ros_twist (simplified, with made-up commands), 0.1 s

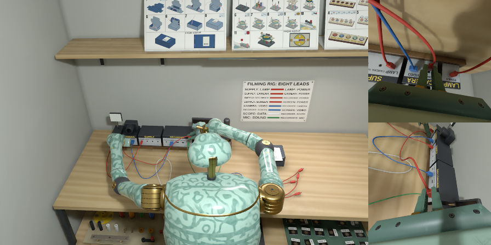R 677 115 157, 38 69 -62, 76 15 63, 11. L 732 523 64, 73 -1 -69, 7 100 6, 11. Base. Camera -778 19 1262, 82 7 -57, 6 -100 -4

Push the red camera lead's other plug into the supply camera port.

right_twist: {linear: {x: 0.000, y: 0.000, z: 0.000}, angular: {x: 0.00, y: 0.00, z: 0.00}}
right_gripper: {position: 0.000}
left_twist: {linear: {x: 0.030, y: 0.003, z: 0.010}, angular: {x: 0.00, y: 0.00, z: 0.00}}
left_gripper: {position: 0.000}
cmd_vel: {linear: {x: 0.000, y: 0.000}, angular: {z: 0.00}}
